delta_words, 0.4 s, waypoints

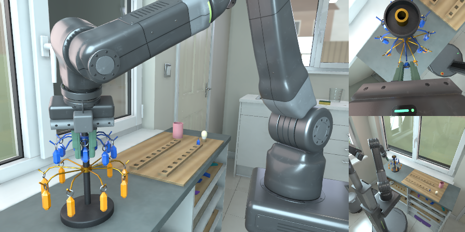R -182 177 483, -12 94 32, 94 0 35, 16. Base. Camera 381, 1 19 98, 100 -3 0

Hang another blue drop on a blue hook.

R left 1 down 7 away 5 close 16 B500500500
